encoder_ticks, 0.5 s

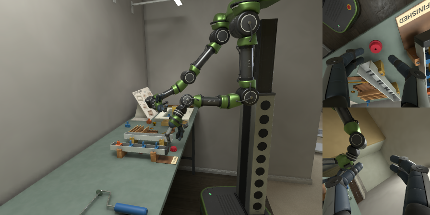R joints -8 35 31 71 -105 -110, 516 60 269, -35 80 48, 35 -37 86, 61, tips 0 -40 145, 12 39 146, -12 39 146. L joints 1 -11 105 -21 -58 -133, 467 248 74, 10 -12 -99, 76 64 0, 55, tips 0 37 145, 12 -35 147, -12 -35 147. Torso joints 802. Base. Camera 512 1286 507, 2 -97 -23, -100 -1 -4
1958,2444,2401,2853,853,794,61,0,-40,145,12,39,146,-12,39,146,2065,1918,3246,1805,1387,540,55,0,37,145,12,-35,147,-12,-35,147,802,0,0,2048

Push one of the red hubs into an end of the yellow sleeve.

1958,2443,2402,2853,853,794,62,0,-40,145,12,39,146,-12,39,146,2052,1935,3139,1773,1465,596,56,0,37,145,12,-36,147,-12,-36,147,802,0,0,2048
